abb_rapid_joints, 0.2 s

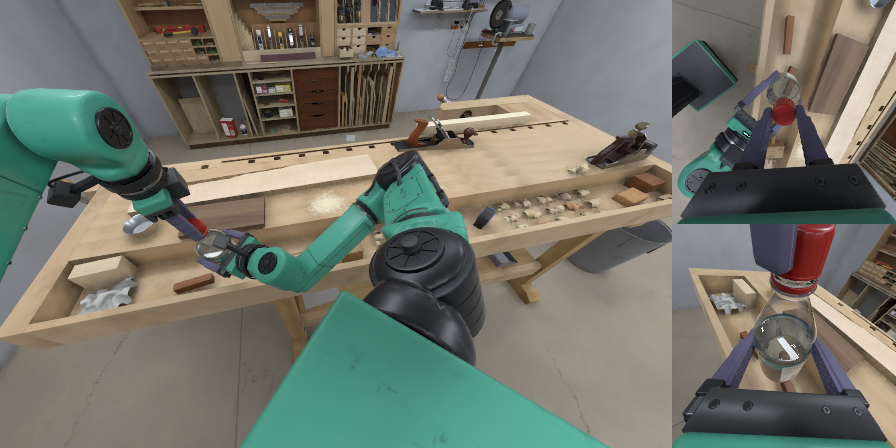R joints 59 70 -106 127 -31 -59 -81, 508 -174 1039, 94 6 -34, 13 -97 18, 71. L joints 89 -11 -61 49 -115 97 119, 480 -156 1150, 18 -16 -97, 87 -43 23, 33. Torso joints 854. Camera 96 -68 1483, 35 -55 -76, -84 -54 0
T_ROB_R: MoveAbsJ [59.2,70.4,-105.7,126.8,-30.7,-58.6,-81.2], vmax, fine, tool0;
T_ROB_R: g_MoveTo 71.4;
T_ROB_L: MoveAbsJ [88.8,-11.4,-61.0,49.1,-114.6,97.1,118.6], vmax, fine, tool0;
T_ROB_L: g_MoveTo 33.2;
Set_torso [854.5];

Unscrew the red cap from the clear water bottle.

T_ROB_R: MoveAbsJ [59.2,70.3,-105.7,127.0,-30.4,-58.9,-81.5], vmax, fine, tool0;
T_ROB_R: g_MoveTo 61.8;
T_ROB_L: MoveAbsJ [88.3,-11.4,-59.9,49.3,-115.7,97.7,141.6], vmax, fine, tool0;
T_ROB_L: g_MoveTo 23.6;
